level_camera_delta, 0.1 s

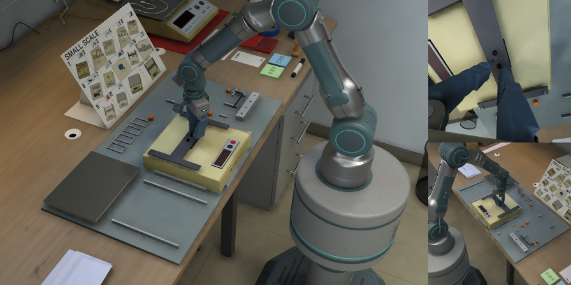R -53 1160 1378, 0 100 0, -50 0 87, 18. Base. Camera 1259, 1 66 75, 100 -1 0

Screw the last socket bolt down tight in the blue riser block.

R478500489500500500500 B500500500
